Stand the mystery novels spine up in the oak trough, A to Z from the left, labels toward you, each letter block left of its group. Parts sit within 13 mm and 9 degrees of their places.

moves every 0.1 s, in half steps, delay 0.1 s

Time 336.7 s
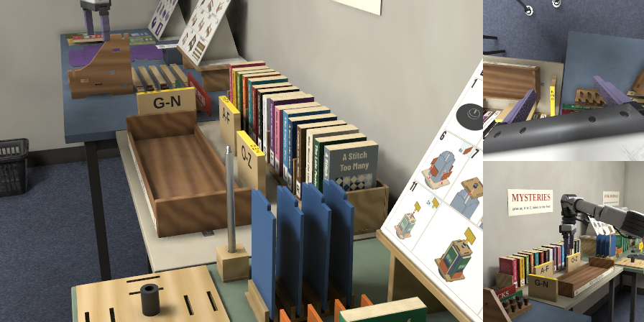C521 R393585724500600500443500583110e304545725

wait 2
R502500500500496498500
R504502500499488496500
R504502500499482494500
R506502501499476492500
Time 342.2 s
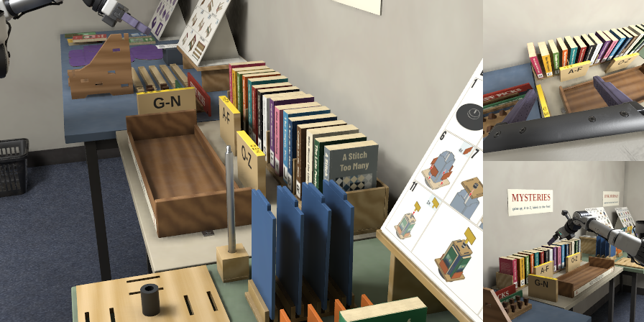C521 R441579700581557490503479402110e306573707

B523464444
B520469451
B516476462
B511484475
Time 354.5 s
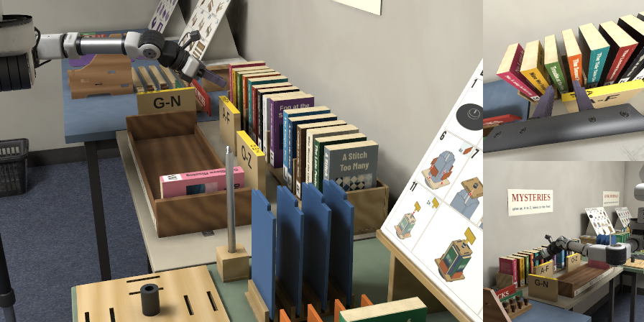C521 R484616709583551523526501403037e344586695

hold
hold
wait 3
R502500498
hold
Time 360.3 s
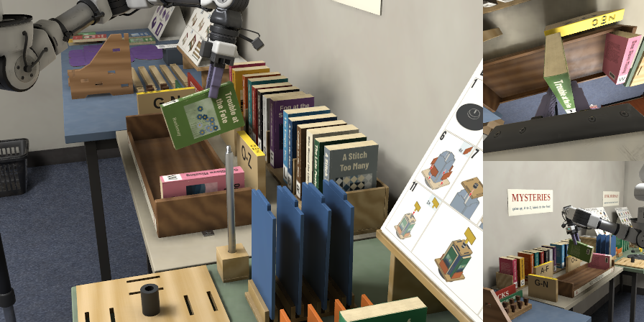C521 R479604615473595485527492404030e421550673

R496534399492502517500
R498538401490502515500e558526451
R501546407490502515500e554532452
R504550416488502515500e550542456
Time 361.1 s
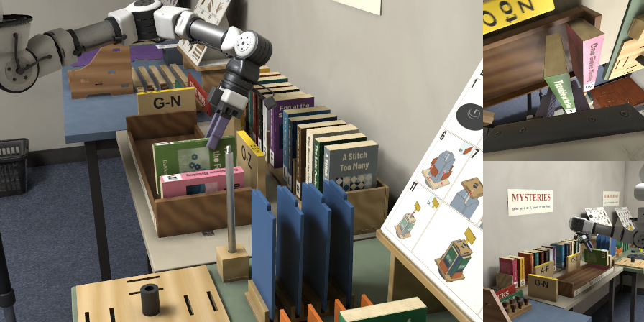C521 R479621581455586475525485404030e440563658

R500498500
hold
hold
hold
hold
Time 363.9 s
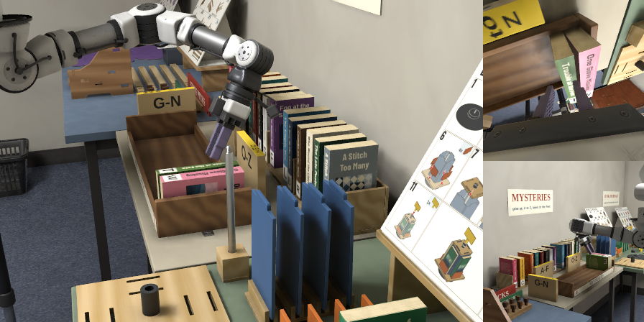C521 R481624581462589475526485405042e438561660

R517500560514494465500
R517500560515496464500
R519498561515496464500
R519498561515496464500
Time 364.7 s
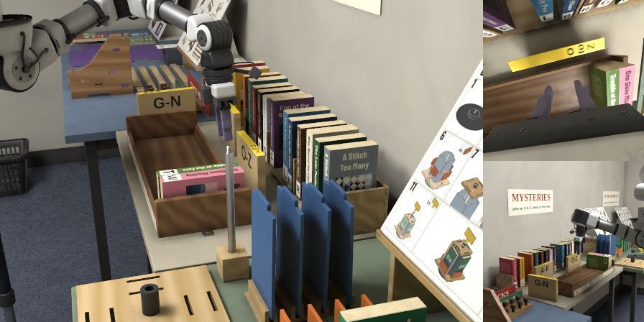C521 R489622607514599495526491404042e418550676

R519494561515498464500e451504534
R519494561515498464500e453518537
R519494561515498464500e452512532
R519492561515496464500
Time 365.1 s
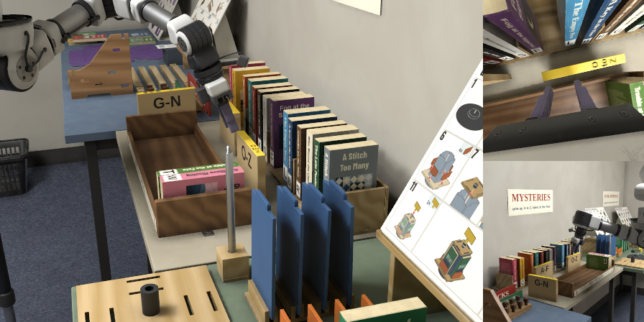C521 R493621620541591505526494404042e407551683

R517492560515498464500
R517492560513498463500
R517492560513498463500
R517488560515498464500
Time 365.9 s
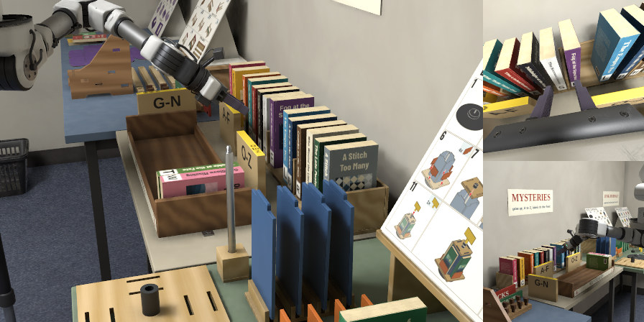C521 R500617645580556521526500403042e389562693

R504496517503500488500e485512506
Re498510502
hold
hold
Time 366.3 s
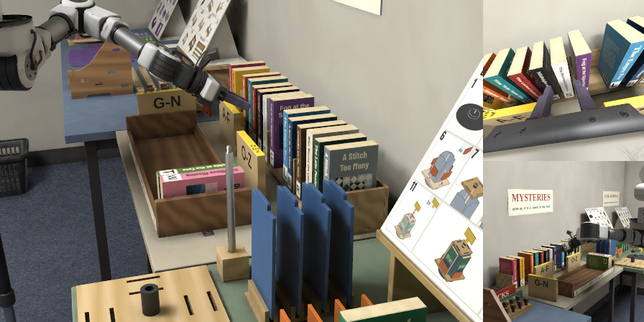C521 R501616648584550522526500403042e387564694

hold
hold
R521514507
R545526512
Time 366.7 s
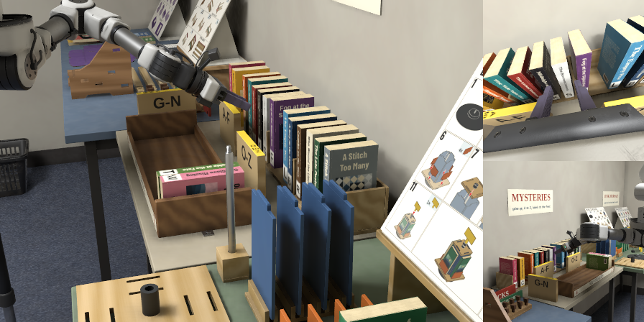C521 R502617649584550523526500403042e388565694

R557534515500498500500e543526491
R555532515500498500495e539520491
R547528514e531520492
R537524511e525518493
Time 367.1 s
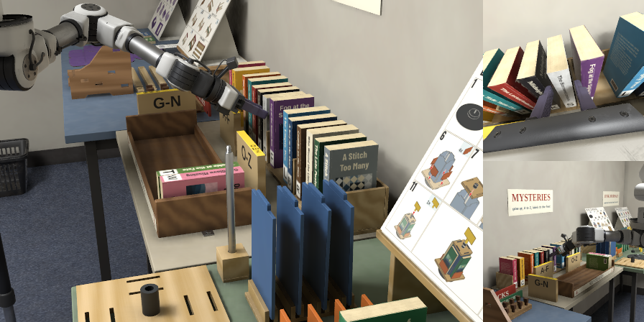C521 R514624652583550523527500404041e396570692

R522512505
hold
R500500500
R500500502500500500488
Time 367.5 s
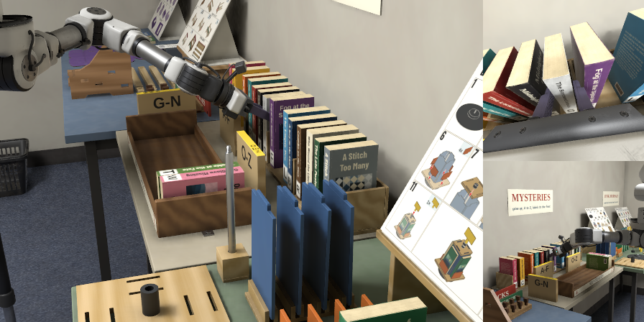C521 R516626653583550523527500404037e398571691

hold
hold
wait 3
R486486496499500510500
R471468492496500520500
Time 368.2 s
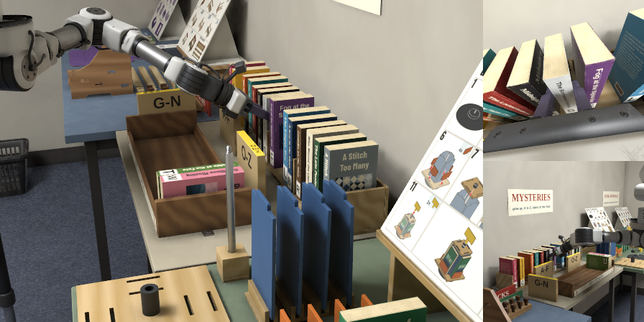C521 R515625653582552523527501404034e398569691

R455454486493500527500
R445446485492500531500
R442448483492500533500e475430489
R442456483492500535500e478476499
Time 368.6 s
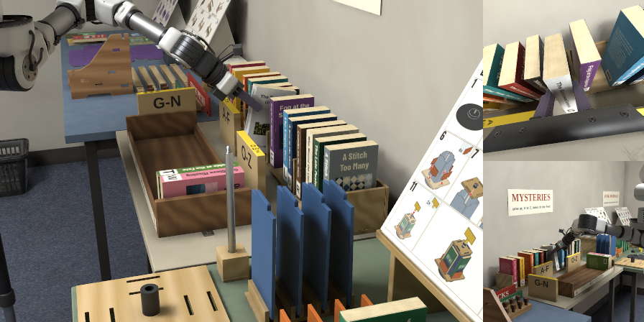C521 R504616650567572519527501404034e393551689

R442462483492500535500e481498506
R440464483490502535500e486490500
R440462481490500535500e496500501
R442462477490500535500e504504500
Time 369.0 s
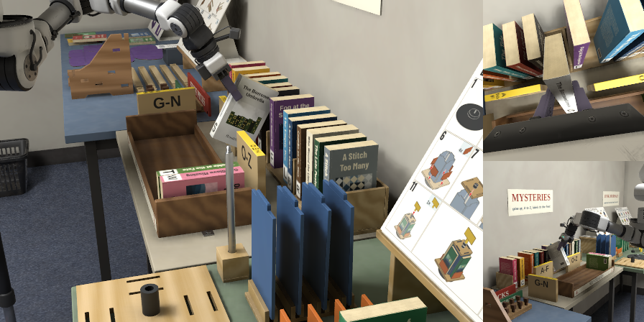C521 R491608646544589513527501404034e391550689

R452468466490500535500
R459472457488500535500
R469476442488502535500
R479480429487502537500
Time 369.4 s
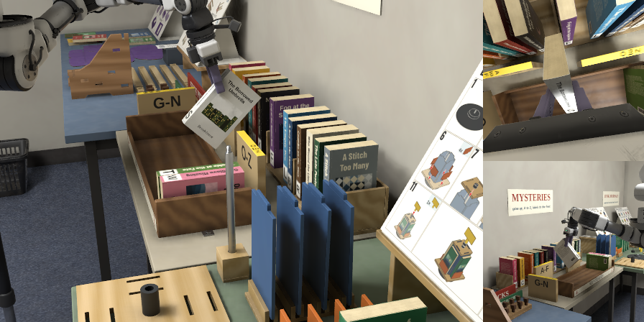C521 R482603637519598504526499403034e397547686

R488484416485500536500
R495486407484500534500
R496488403484502534500
R496488403484502534500
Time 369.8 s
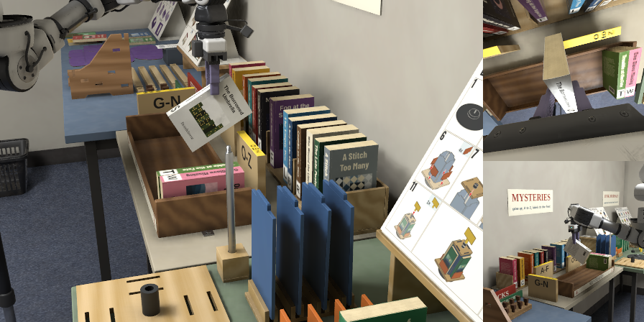C521 R480600617492599493526495404034e414547677

R498488405484504534500
R497494407484504534500
R495520413484504532500e565526450
R493552425484502528500
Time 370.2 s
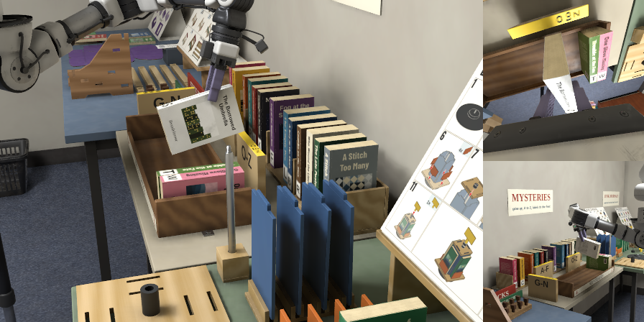C521 R479601597467592482525490404034e429552666

R492578449487502521500
R492590471488502513500
R492576485491502509500
R495552491
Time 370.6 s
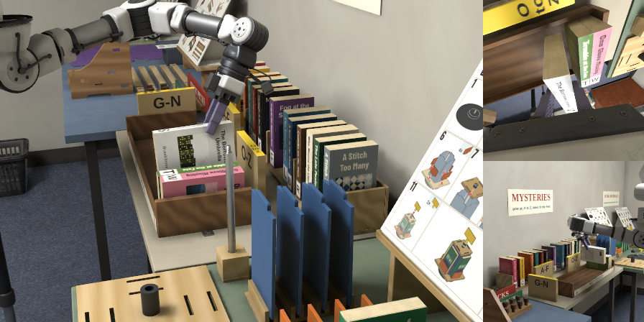C521 R477618589456586475525485404034e435564664

R499526496498500502500
hold
hold
R500496502500500502500
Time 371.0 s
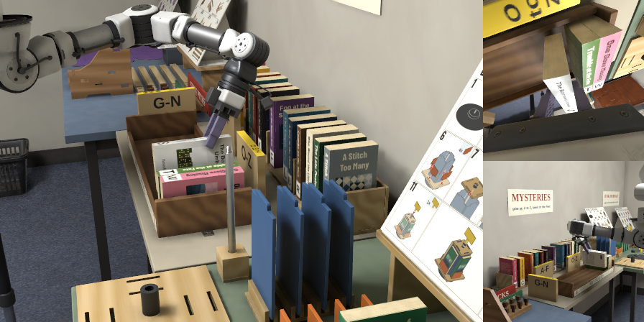C521 R477622589456586474525485404034e436566664

hold
R500500498
R501518490498500502500
R504538482498500504500
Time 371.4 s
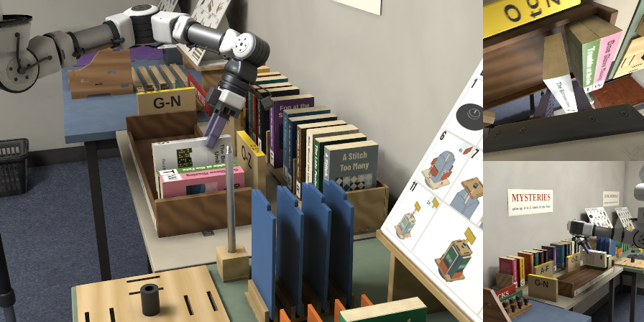C521 R477623588455586474525484405034e436567663

R505544478
R504536480
R501526490500500502500
R500522496500500502510
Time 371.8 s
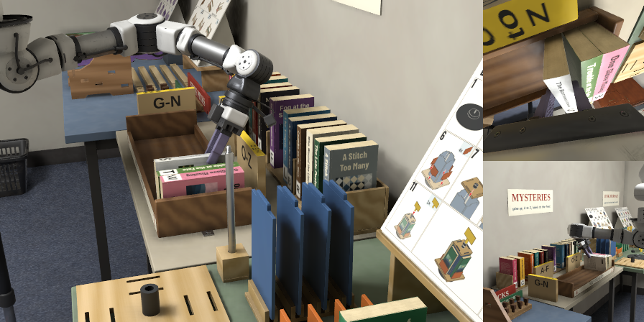C521 R478632584454585474525485405034e439572661

R500512498500500500505
hold
hold
hold
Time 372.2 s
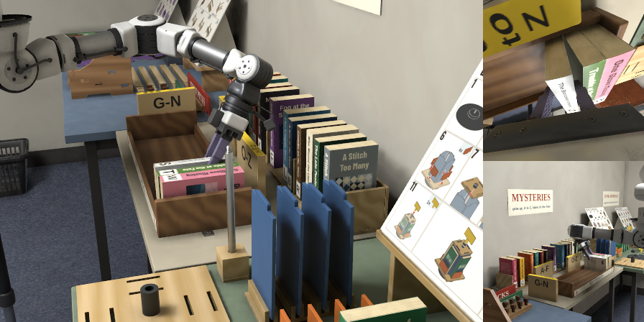C521 R478634584454585474525485405039e439572660

hold
hold
hold
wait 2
R500480504
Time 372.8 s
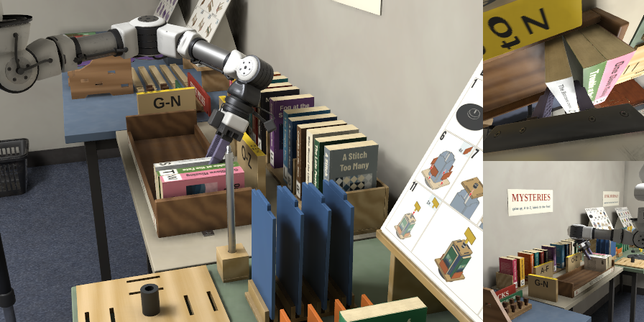C521 R478633584454585474525485405039e439573660

R499460506500500500496
R503450508501498494500
R507456507503498490500
R518474504508496481500
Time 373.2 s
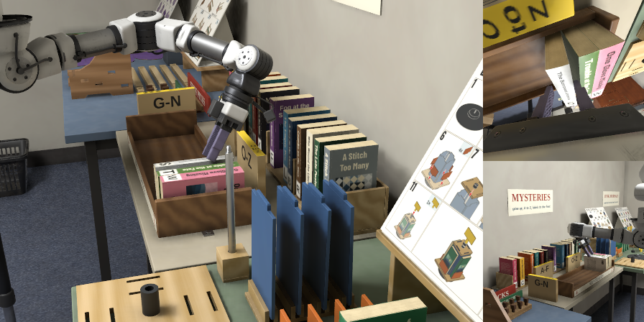C521 R479625586456586474526484405035e437567662

R526492499511496473500
R531500498512494467500
R532500500512494465500
R532498500512496465500
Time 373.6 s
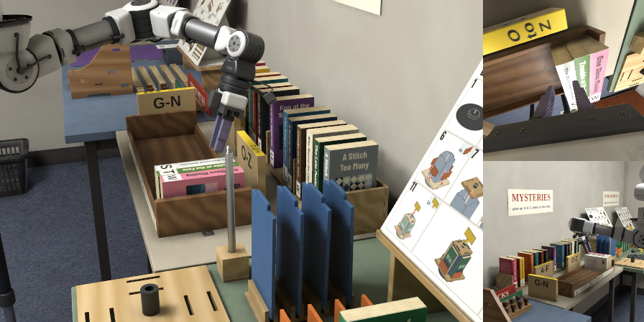C521 R484623585476595480526487404035e435560662

R532498500514496465500
R532498500514494465500
R532498500512494467500
R532498500512496467500
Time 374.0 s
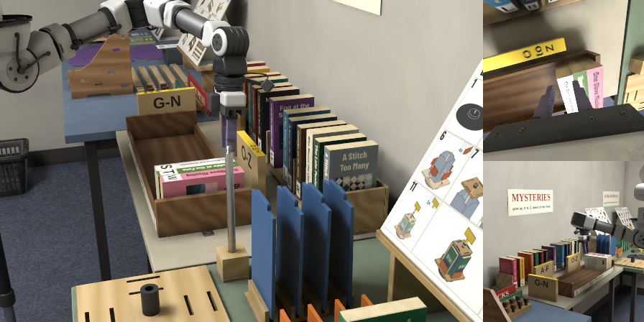C521 R491623586501599490527490404035e434552661

R532496500514496465500e499488496
R532496500514496465500e502504500
R532496500512496465500e502500496
R532494500512498465500e505500495
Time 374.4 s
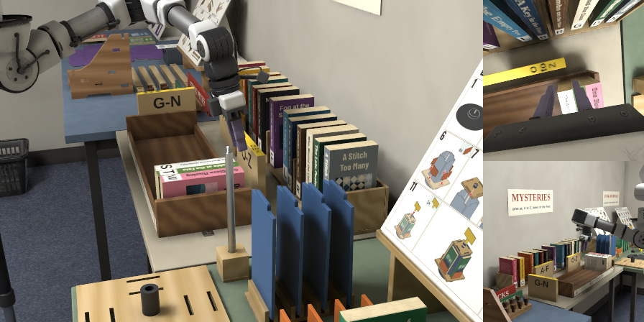C521 R498622586526597500527493404035e434550660

R532492500514498465500e509508493
R532492500514498465500e509504489
R530494500514498467500
R530492500514498467500
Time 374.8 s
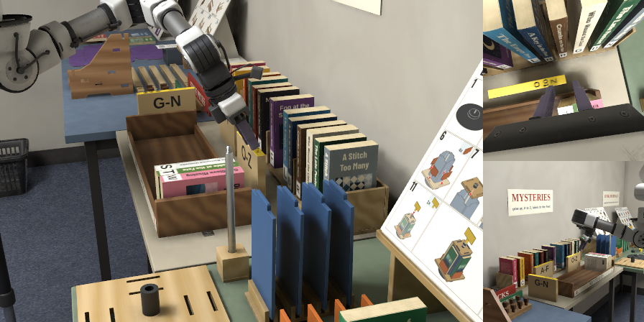C521 R505621586550586510527495404035e436551658

R530490500514498465500e514506486
R530490500512498465500e518526488
R530492500512498465500e518524486
R530492500514498465500e517510480
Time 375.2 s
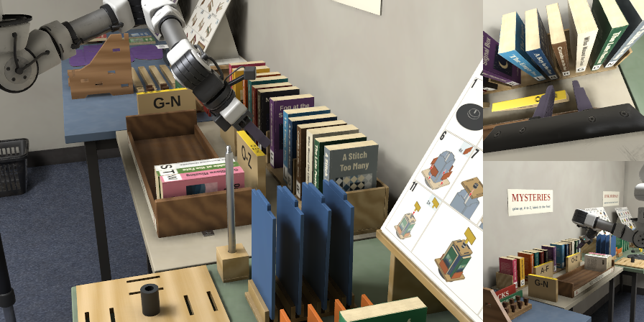C521 R512619585569570518528498404035e439554655

R526490499514500469500e515502478
R520490498509500475500e513502479
R514494500506500483500
R506498499503500490500
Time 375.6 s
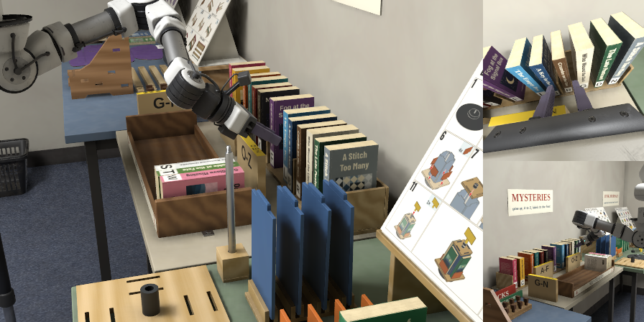C521 R517617585582552524528500404035e442554651

hold
hold
hold
R523512509
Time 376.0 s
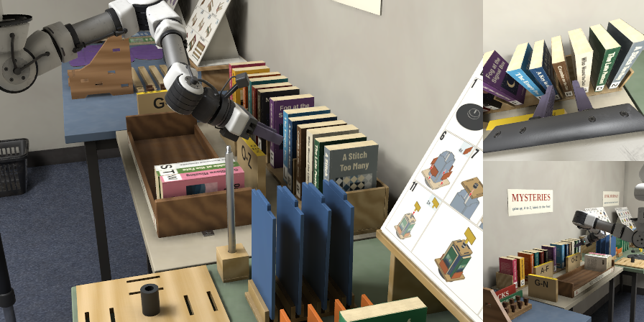C521 R517616585583550524528500404035e442554651

R546524516
R556534519502502500500
R556534517500502500496
R549528514e509520493
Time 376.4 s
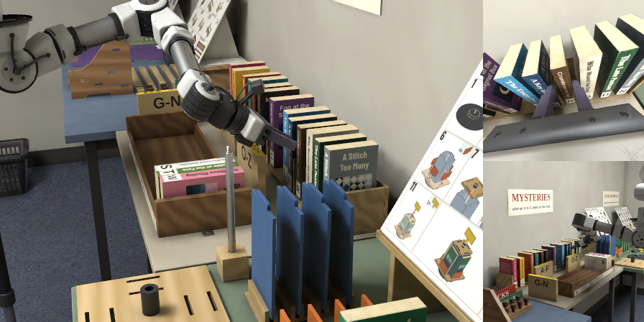C521 R528623589583550524528501404035e443560650

R539522511
R522512505
hold
R500500500
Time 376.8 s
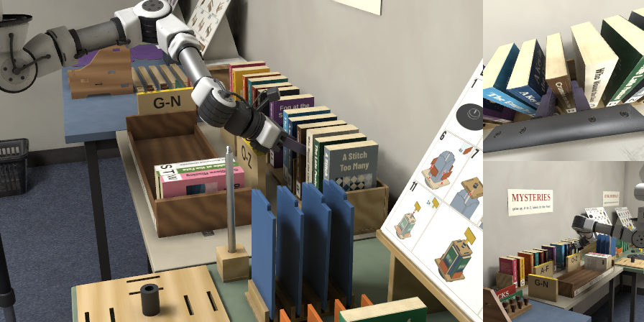C521 R534626590583550524527501404031e445562649

R500500500500500500487
hold
hold
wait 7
R500478500500500504500
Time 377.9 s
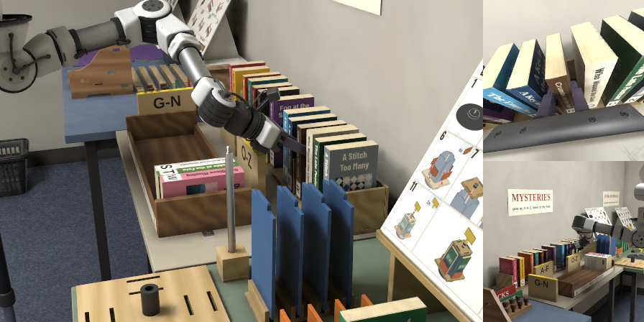C521 R534626590583550524527501404028e445562649

R500452500499500508500
R498420500497500512500
R496402500496500516500e477436503
R496394498496500518500e479452507
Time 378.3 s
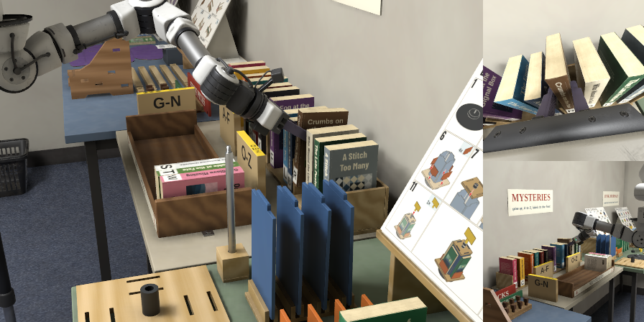C521 R533612590577559523527501404028e441552651

R494396497494500519500e485476510
R488414497493500525500e493488505
R480430496492500529500e502502498
R473448493490500531500e505504495
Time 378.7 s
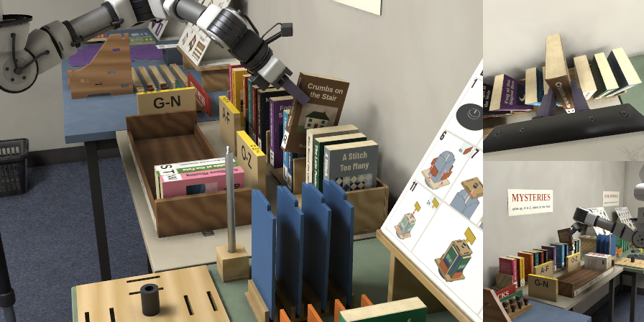C521 R530593589564574519527501404028e440549651

R471462492490500533500
R469468492492500533500
R467470490492500533500
R465474494490500533500
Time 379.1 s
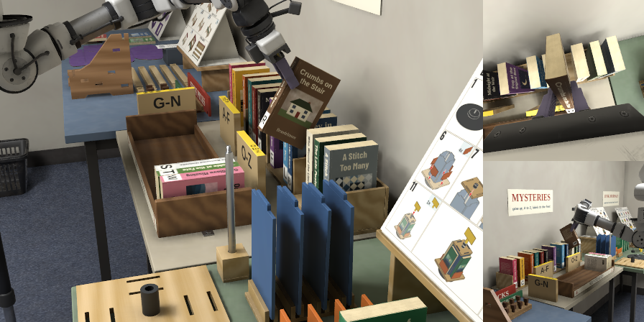C521 R523586587542590513527501404028e441548648

R460480499490500533500
R453490504488500533500
R446498510488500533500e495502511
R440510517488500533500e489506523
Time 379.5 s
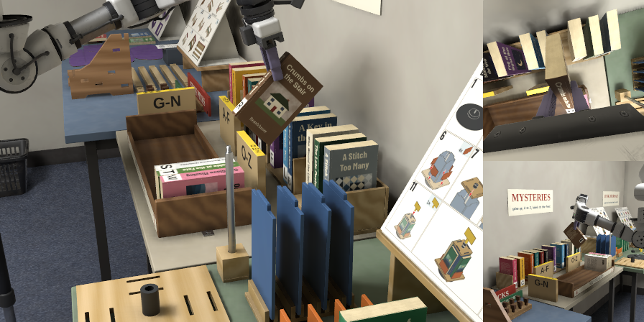C521 R513584588518598504526499403028e441548648

R433520522486500533500e488516533
R428526525486500535500
R426528527486502535500
R426530527486502533500e475514543
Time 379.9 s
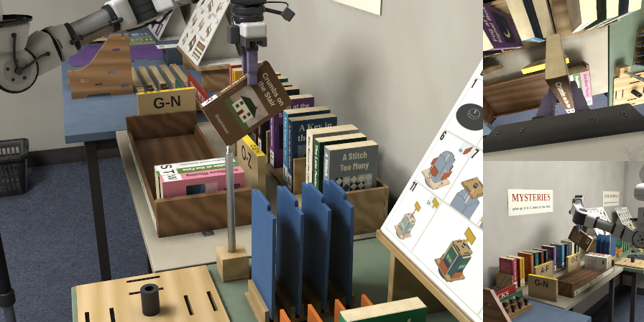C521 R498588593493600493526495404028e438553656

R426530527486502533500e471508543
R426532527486502535500e473516541
R428540525486504535500e475524539
R440562515484504530500e478522534
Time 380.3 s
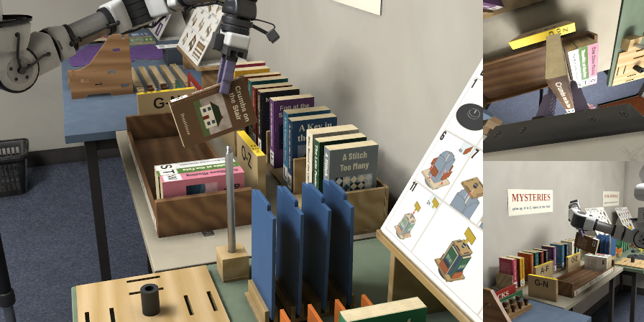C521 R483596598470594483525491404028e432556665

R453582504487502525500e487536527
R470594496490502519500e498550516
R483592490490502513500
R491572489493502507500
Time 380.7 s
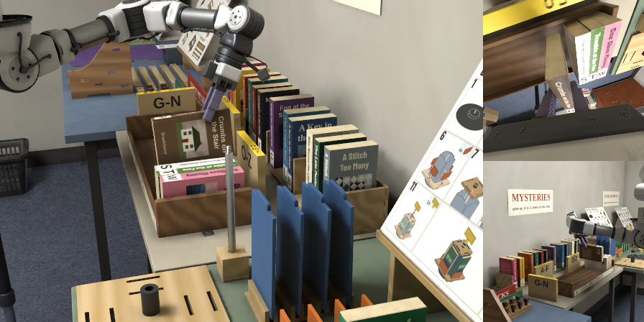C521 R476615598457587476525486404028e431565669

R495548491495500505500
R497524496
hold
hold
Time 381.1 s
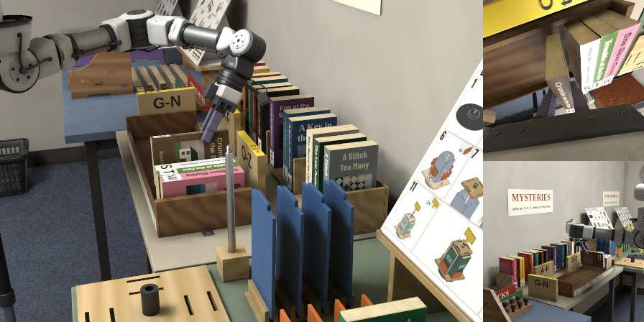C521 R475621597455585474525484405028e432570669

hold
hold
R503518490
R506540481
R507544477
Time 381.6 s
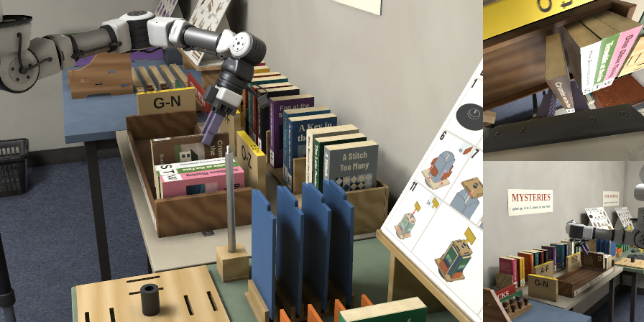C521 R476626595455585474525485405028e433572668

R504536482
R503528488
R501522494498500500510
R500512498498502502504
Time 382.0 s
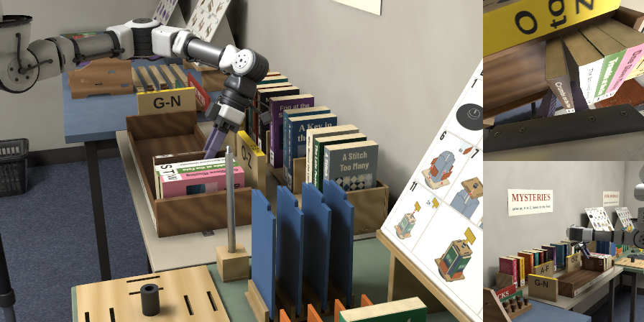C521 R477633592455585474526485405028e435575666

hold
R500500500500500500500
hold
hold
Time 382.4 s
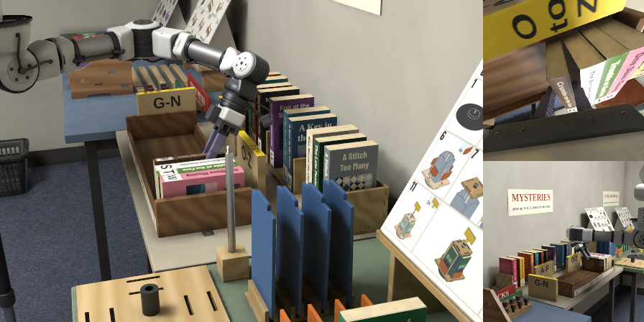C521 R477633592455585474525484404032e435576666

hold
hold
R500480504
R499460508500500500511
R498450518502500496500
